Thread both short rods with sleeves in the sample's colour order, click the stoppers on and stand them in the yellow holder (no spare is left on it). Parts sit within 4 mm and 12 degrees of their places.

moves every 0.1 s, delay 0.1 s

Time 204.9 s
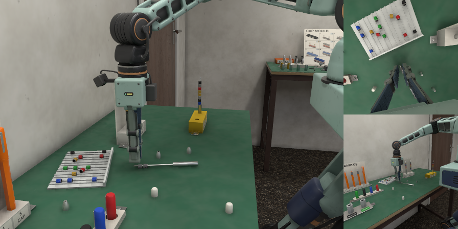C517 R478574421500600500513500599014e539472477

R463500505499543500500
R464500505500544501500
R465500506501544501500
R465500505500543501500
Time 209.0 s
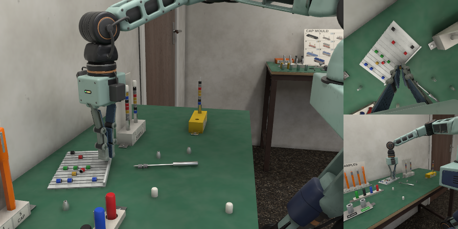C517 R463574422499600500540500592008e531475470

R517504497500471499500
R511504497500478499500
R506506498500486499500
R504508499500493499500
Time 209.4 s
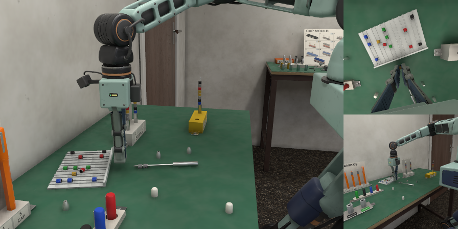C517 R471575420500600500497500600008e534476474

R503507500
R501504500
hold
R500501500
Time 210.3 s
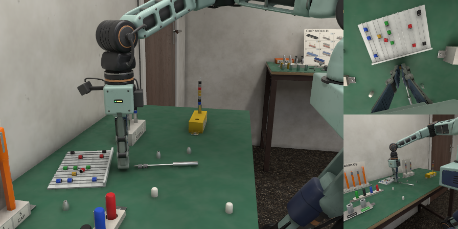C517 R472578420500600500491500600008e534478474

R518503502
R514501501
R513501501
R512500501
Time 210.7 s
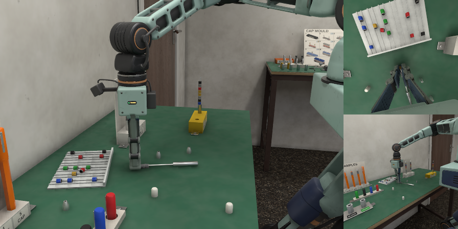C517 R479579421500600500491500600008e537476477

R508500501
R504500500500500500510
R501500500500500500506
Re501504502
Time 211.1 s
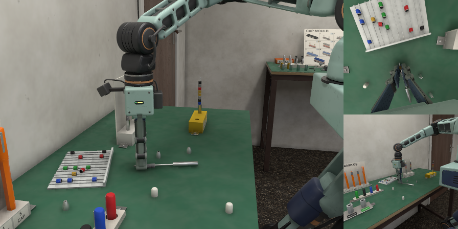C517 R483579421500600500491500600013e539475479

R500500500
hold
hold
R500493500
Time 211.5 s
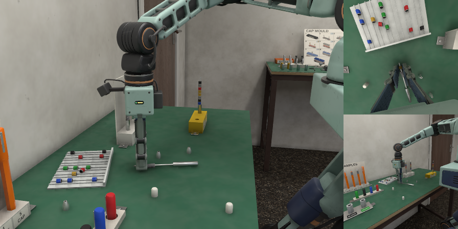C517 R483579421500600500491500600014e540476479

R497486501
R483486507
R466491514
R455497519500501500500
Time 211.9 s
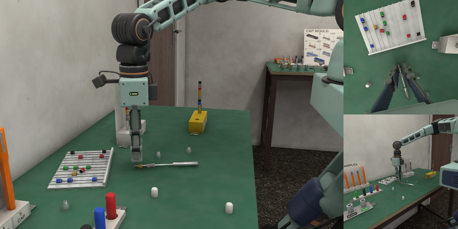C517 R478574423500600500491500600014e540474479

R452500520
R458502518e484518488
R466504514e487515489
R481504508
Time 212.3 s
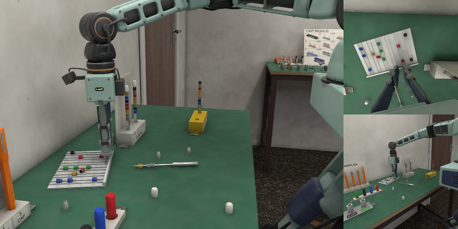C517 R459574431501600500492501600014e533480473

R492502504
hold
R499500500
hold
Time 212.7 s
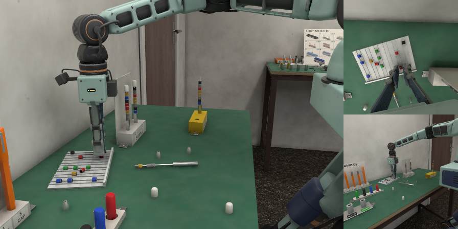C517 R455575433500600500492500600014e531482471

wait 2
R499500500
R498501500500499500500
R499505499
R500509499
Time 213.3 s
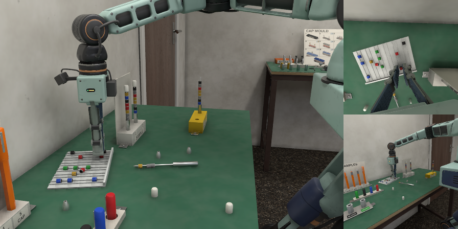C517 R455575432500600500491500600014e530482471

R500508500
R500505501
hold
R500502500500500500486
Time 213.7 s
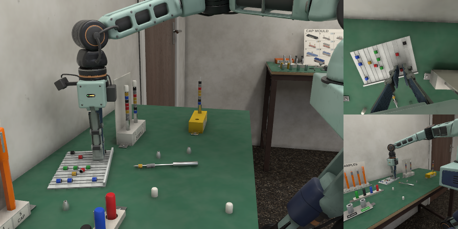C517 R455578432500600500491500600014e530483471

hold
hold
hold
hold
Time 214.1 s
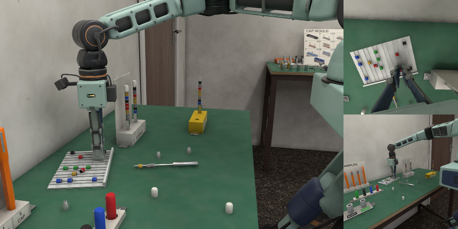C517 R455578432500600500491500600009e530483471

hold
R500500500
R500494500
R502487499
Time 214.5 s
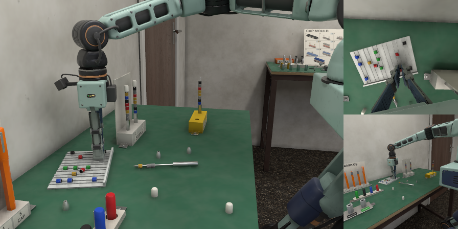C517 R455578432500600500491500600008e530483471

R512487492
R524494483
R532498477
R533501476
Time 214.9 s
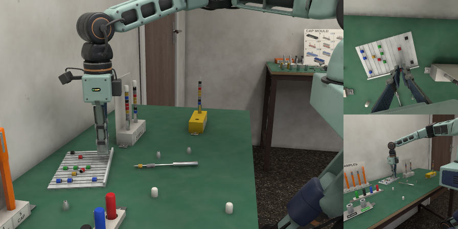C517 R460574429499600500491499600008e532479473

R526507481e505499505
R517512488
R508510494
R503505498
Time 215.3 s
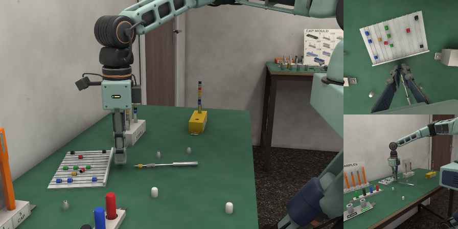C517 R471576421500600500491500600008e534477474

hold
R501501500
hold
hold
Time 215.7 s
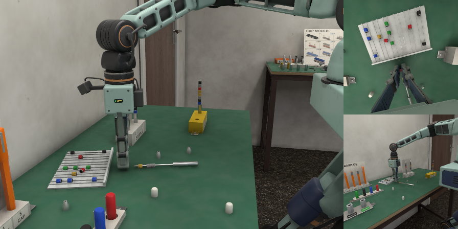C517 R472578420500600500491500600008e534478475

hold
R505502500
R510504500
R512503501
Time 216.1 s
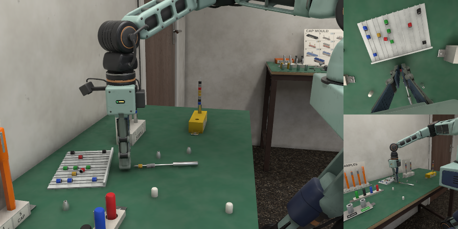C517 R474578420500600500491500600008e535478475

R512501501
R512500501
R512500501
R508500501
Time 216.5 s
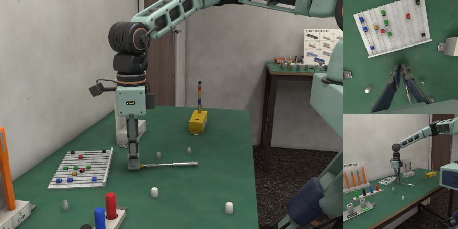C517 R479579420500600500491500600008e537476477

R504500500500500500510
R502500500500500500506
hold
hold
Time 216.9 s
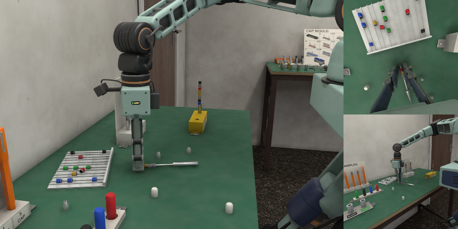C517 R481579420500600500491500600016e538475478

hold
hold
R500492500
R497486501
R482487505e497502498
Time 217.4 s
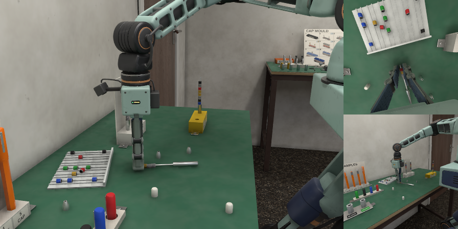C517 R481578421500600500491500600014e539475478

R466492509
R455497512500499499500
R450499513
R449501514
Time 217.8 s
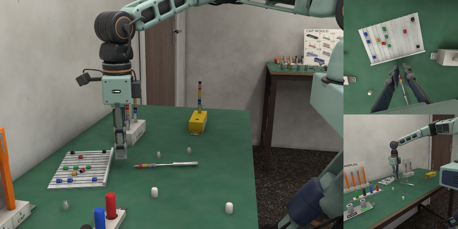C517 R468573424500600500490500600014e534477475

R449501514
R457502512
R467504508
R481503505501499502500
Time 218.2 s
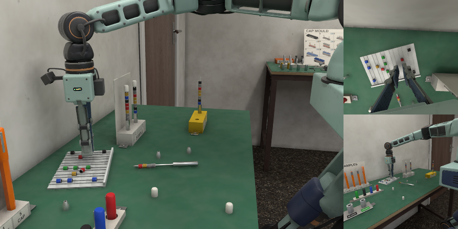C517 R449574429501600499490501599014e525484464

R492501502
R497500501
hold
hold
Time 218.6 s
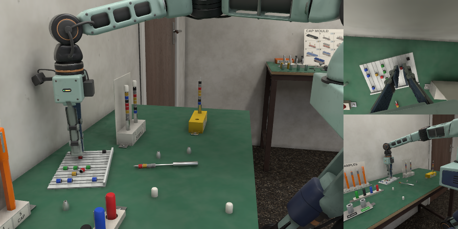C517 R442575431500600500489500599014e522486461

hold
hold
R500505500500501500500
R500510500
R500510500
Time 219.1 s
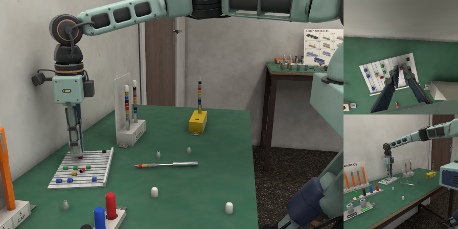C517 R442575431500600500489500599014e522486461

R500506500
hold
hold
R500502500500500500493
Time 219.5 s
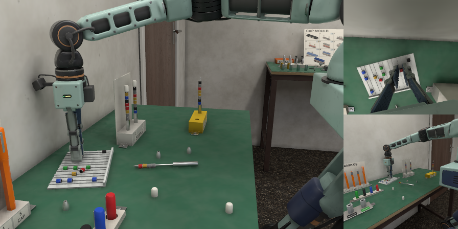C517 R442578431500600500490500600014e522487460

R500502500500500500493
R500502500500500500493
R500502500500500500495
hold
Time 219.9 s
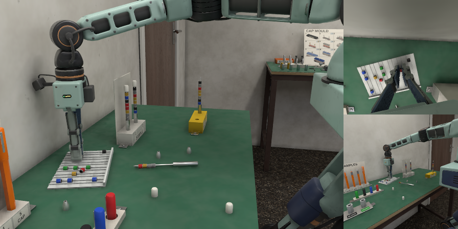C517 R441578431500600500490500600009e522487460

hold
R500501500
R500494500
R503488500
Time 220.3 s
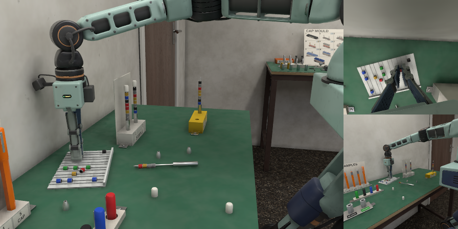C517 R441578431500600500490500600008e522487460

R515488495
R529494489e514488519
R538498486e517489522
R541499485499501499500
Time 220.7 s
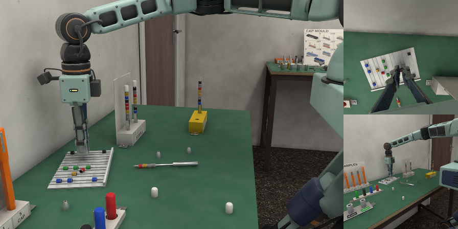C517 R448574429499600501490499600008e526483465

R543500484
R542502485
R532507489
R521511492
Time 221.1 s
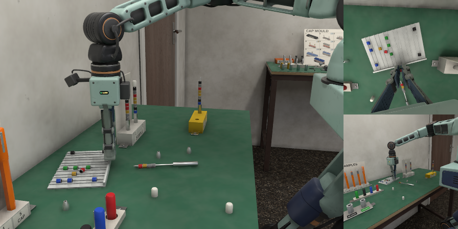C517 R466574422499600500491499600008e533477473

R511509496
R504505498
R501502500
hold
